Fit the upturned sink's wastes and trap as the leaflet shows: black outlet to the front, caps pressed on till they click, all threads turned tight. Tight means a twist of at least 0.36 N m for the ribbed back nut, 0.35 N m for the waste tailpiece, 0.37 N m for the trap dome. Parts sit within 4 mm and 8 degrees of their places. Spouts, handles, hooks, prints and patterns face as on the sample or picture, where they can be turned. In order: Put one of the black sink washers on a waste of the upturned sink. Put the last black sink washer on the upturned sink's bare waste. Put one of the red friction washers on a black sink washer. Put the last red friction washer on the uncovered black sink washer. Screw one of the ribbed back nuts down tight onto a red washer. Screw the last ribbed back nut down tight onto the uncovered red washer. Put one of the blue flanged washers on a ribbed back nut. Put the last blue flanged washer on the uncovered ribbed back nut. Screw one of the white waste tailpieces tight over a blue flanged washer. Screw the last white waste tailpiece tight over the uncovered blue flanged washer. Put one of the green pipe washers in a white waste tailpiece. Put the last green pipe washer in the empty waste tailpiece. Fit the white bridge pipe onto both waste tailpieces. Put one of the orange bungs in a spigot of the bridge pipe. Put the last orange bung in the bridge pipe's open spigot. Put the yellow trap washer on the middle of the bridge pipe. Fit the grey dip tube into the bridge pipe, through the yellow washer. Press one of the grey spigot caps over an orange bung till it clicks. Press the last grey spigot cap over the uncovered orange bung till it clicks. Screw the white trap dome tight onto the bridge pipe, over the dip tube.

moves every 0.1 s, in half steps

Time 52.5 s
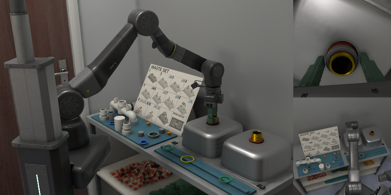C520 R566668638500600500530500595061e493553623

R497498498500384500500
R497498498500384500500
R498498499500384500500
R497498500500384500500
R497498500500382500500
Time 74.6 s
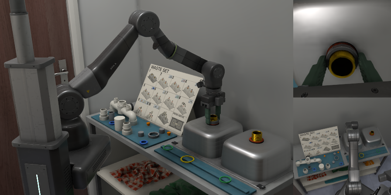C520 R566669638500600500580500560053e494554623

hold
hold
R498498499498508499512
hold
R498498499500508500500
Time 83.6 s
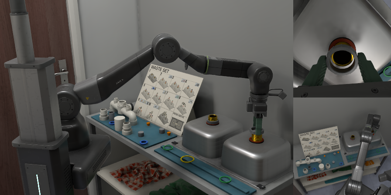C520 R602661590500600500489500401053e514574598

R498508499
R498510499
R497510500
R497510500
R497508500
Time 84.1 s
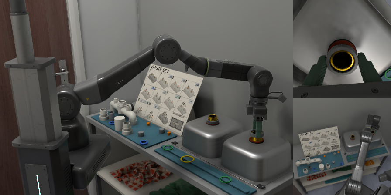C520 R602664590500600500489500401053e514576598

R497508500
R497510500
R498510499
R498510499
hold
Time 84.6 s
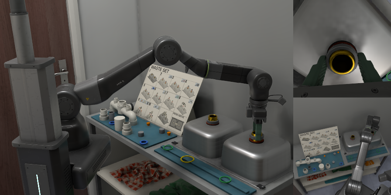C520 R602667590500600500489500401053e515577598

R498506499
hold
hold
R497504500500550500500
R497500500500600500500
R497500500500616500500
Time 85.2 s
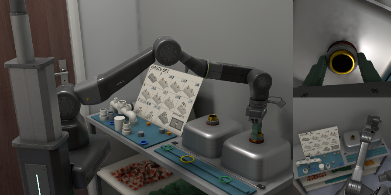C520 R602667590500600500444500417053e515577598

R497500500500616500500
R498500499500616500500
R498500499500616500500
R497500498500616500500
R496500499500618500500
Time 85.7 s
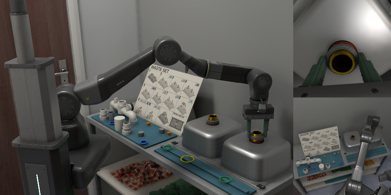C520 R602667590500600500401500514053e515577598

R496500499500618500500
R496500499500616500500
R496500499500616500500
R496500499500616500500
R496500499500616500500
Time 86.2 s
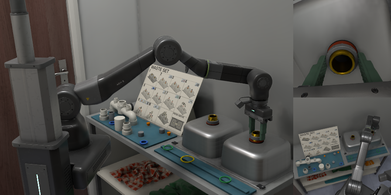C520 R602667590500600500470500595053e515577598

R496500499500616500500
R496500499500616500500
R494500501502618501500
R494500501502618501500
R494500501500616500500
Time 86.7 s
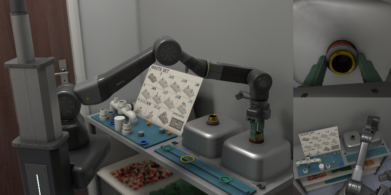C520 R602667589500600500573500568053e515577598

R496500502500616500500
R496500502502616501500
R496500502502616501500
R496500502500616500500
R496500502500616500500
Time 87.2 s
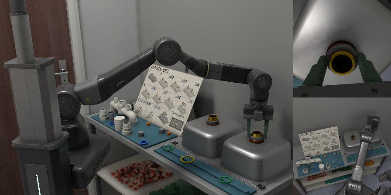C520 R602667589500600500593500465053e515577598

R497500500500616500500
R497500500500616500500
R497500500500608500510
R497500500500568500508
hold
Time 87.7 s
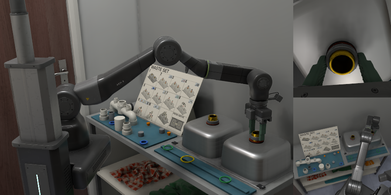C520 R602667589500600500534500406053e515577598

hold
R499500502500500500500
hold
R497498500501492498500
R498496499501450498500
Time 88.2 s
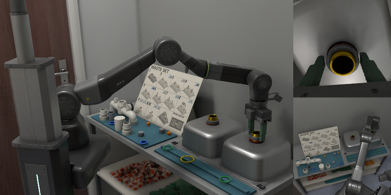C520 R602668590500600500541500409061e515577598

R498496499500406500500
R497498500500388500500
R497500500500384500500
R498498499500384500500
R497498500500384500500
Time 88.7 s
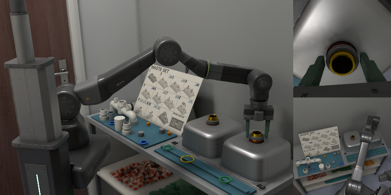C520 R602668590500600500600500493061e515577598

R497498500501384498500
R497498500501384498500
R498498499500384500500
R498498499498384499500
R497500500500384500500
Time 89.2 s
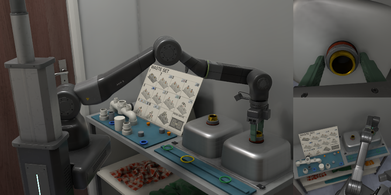C520 R602668590500600500550500587061e515577598

R497498500500384500500
R498498499500384500500
R497498500500384500500
R497498500500382500500
R497498500500382500500
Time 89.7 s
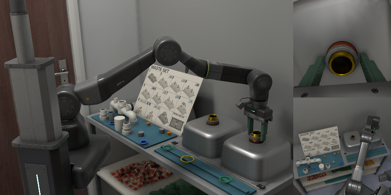C520 R602668590500600500443500582061e515577598

R498498499501384498500
R498500499501384498500
R497498500498384499500
R497498500498384499500
R499498502500384500500
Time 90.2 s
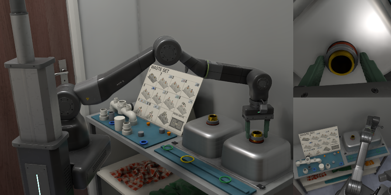C520 R602668590500600500401500485061e515577598

R498498499500384500500
R498498499500384500500
R497498500500384500500
R497500500501384498500
R497498500501392498479
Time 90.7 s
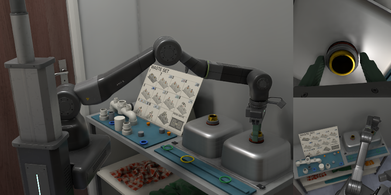C520 R602668590500600500470500405061e515577598

R498498499500434500500
R498498499500478500500
hold
hold
hold
R497498500500550500500
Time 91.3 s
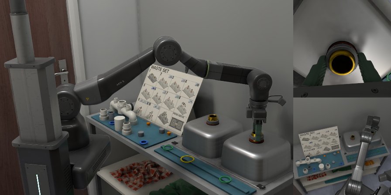C520 R602668590500600500489500401053e515577598

R497500500500600500500
R497500500500614500500
R498500499500616500500
R498500499500616500500
R498500499500616500500
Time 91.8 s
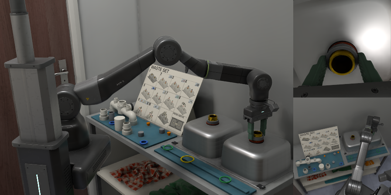C520 R602668590500600500408500460053e515577598

R497500498500616500500
R497500498500616500500
R496500499500618500500
R496500499500618500500
R496500499502616501500
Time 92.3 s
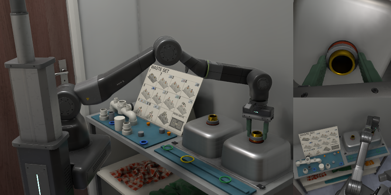C520 R602668590501600500424500565053e515577598

R496500499502616501500
R496500499500616500500
R496500499502616501500
R494500501502616501500
R494500501502616501500
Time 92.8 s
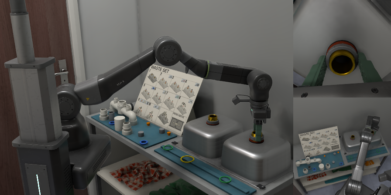C520 R602668589500600500525500597053e515577598

R494500501502616501500
R494500501502618501500
R494500501502618501500
R496500502500616500500
R496500502501616498500
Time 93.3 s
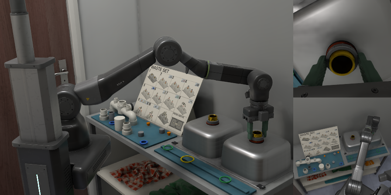C520 R602668589500600499598500519053e515577598

R496500502501616498500
R496500502501616498500
R496500502501616498500
R497500500500616500500
R499500502500608500510
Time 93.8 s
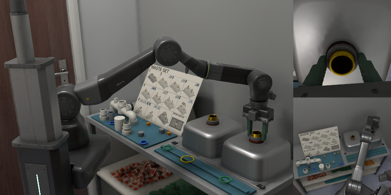C520 R602668589500600500561500420053e515577598

R499498502500568500507
hold
hold
R497498500500492500500
R497498500500450500500
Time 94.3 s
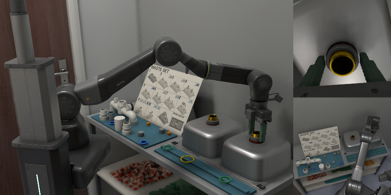C520 R602668590500600500536500407060e515577598

R497498500501406498500
R497500500501388498500
R498498499498384499500
R498498499498384499500
R497498500500384500500
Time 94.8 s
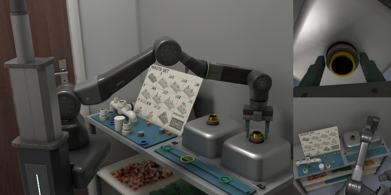C520 R602668590500600500598500482060e515577598

R497498500500384500500
R497498500500384500500
R497498500500384500500
R498498499500384500500
R498498499500384500500
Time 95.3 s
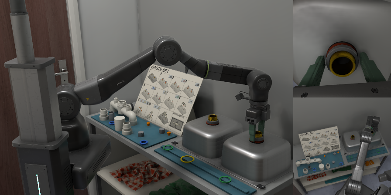C520 R602668590500600500559500581060e515577598

R497498500500384500500
R497498500500384500500
R497498500500382500500
R498500499500382500500
R498500499500384500500
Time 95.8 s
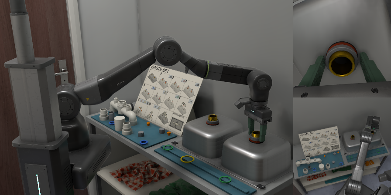C520 R602668590500600500453500588060e515577598

R497498500500384500500
R497498500501384498500
R497498500501384498500
R498498499498384499500
R498498499498384499500
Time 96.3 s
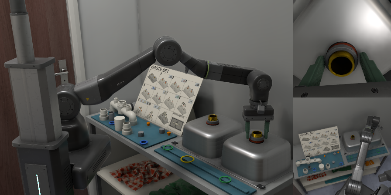C520 R602668589500600500400500496060e515577598

R497498500500384500500
R497498500500384500500
R499498502500384500500
R499498502500384500500
R498498499501392498480
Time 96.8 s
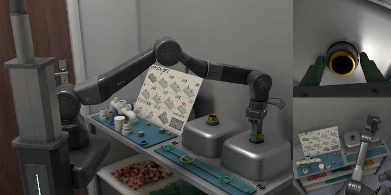C520 R602668590500600500460500408060e515577598

R498498499501434498500
R498498499500478500500
hold
hold
hold
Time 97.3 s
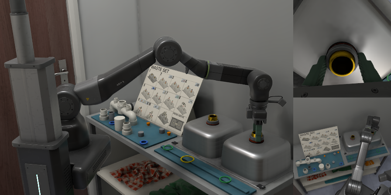C520 R602668590500600500489500401053e515577598

hold
hold
R497498500500550500500
R497498500500600500500
R497498500500614500500
R497498500500616500500
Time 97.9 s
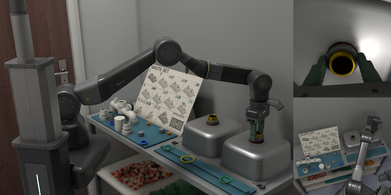C520 R602668590500600500427500432053e515577598

R497498500500616500500
R497498500500616500500
R497498500500616500500
R496498499500616500500
R496498499500616500500
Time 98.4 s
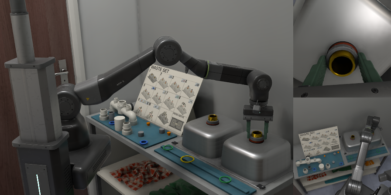C520 R602668590500600500407500536053e515577598

R497498500500616500500
R497498500500618500500
R497498500502618501500
R496498499502616501500
R496498499500616500500
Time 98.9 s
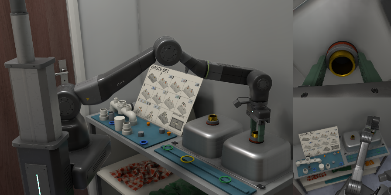C520 R602668590500600500492500600053e515577598

R496498499500616500500
R497498500502616501500
R497498500502616501500
R497498500500618500500
R497498500500618500500
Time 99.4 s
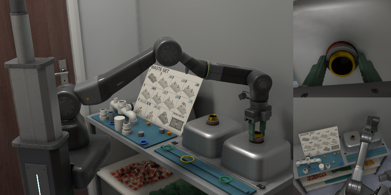C520 R602668590500600500586500550053e515577598

R497498500500616500500
R497498500500616500500
R497498500500616500500
R497498500500616500500
R497498500500616500500
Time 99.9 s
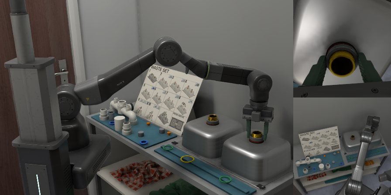C520 R602669590500600500583500445053e515578598

R497498500500616500500
R497498500500608500510
R497498500500568500508
hold
R497498500500504500500
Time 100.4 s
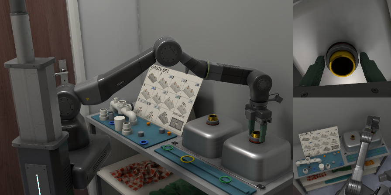C520 R602669590500600500534500406061e515577598

R497498500500492500500
R497500500500450500500
R497500500500406500500
R498498499501386498500
R498498499501384498500
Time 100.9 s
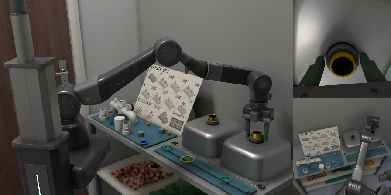C520 R602669590500600500587500451061e515577598

R498498499500384500500
R497498500500384500500
R497498500500384500500
R497498500500384500500
R497498500500384500500
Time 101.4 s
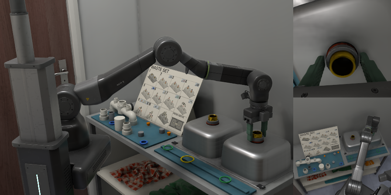C520 R602669590500600500582500557061e515577598

R497498500500384500500
R498498499501384498500
R498498499501384498500
R498498499500384500500
R497498500498384499500
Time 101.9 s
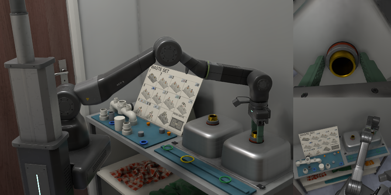C520 R602669589500600500485500599061e515577598

R497500500498384499500
R497498500500384500500
R499498502500384500500
R498498499500384500500
R497498500500382500500
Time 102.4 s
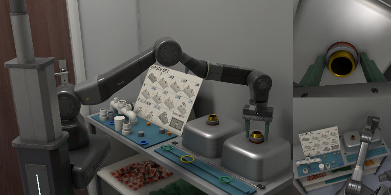C520 R602669590500600500404500529061e515577598

R497498500500384500500
R497498500500384500500
R498498499501384498500
R498498499501384498500
R498498499498384499500
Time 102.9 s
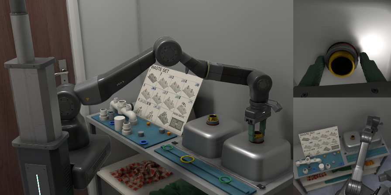C520 R602669589500600500432500427061e515577598

R497498500498384499500
R497498500500392500479
R497498500500432500500
hold
hold
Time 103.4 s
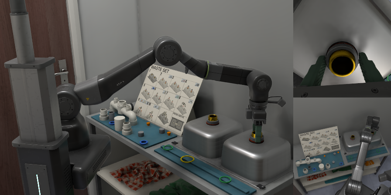C520 R602669590500600500489500401053e515577598

hold
hold
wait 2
R500498500500550500500
R500498500500600500500
R498498499500614500500
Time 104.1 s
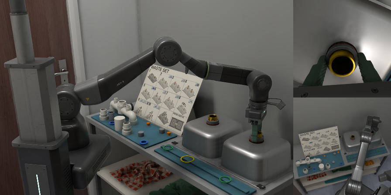C520 R602669590500600500444500417052e515577598

R498498499500616500500
R498498499500618500500
R498498499501616498500
R497498498500616500500
R497498498500616500500
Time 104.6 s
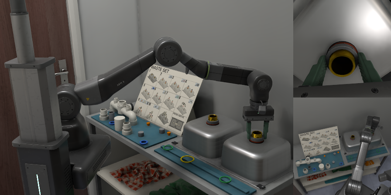C520 R602669590500600500401500514052e515578598

R497498498500616500500
R496498499500618500500
R496498499500618500500
R496498499500616500500
R494498498500616500500
